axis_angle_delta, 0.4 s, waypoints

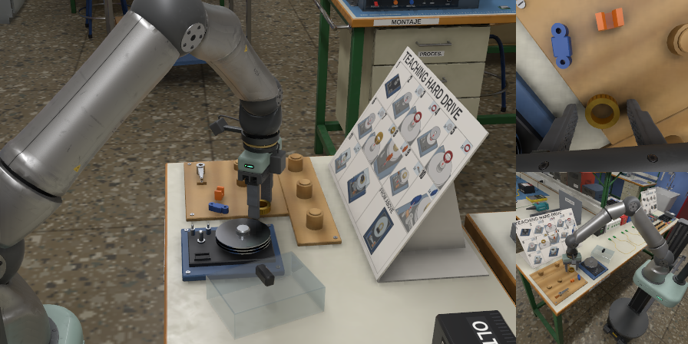R 426 -406 14, 0 0 -100, 89 -45 0, 56. Camera -778 -271 712, 88 -10 -46, -11 -99 0

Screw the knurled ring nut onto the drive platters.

position: 0.0 0.0 0.0; gripper: 2.5
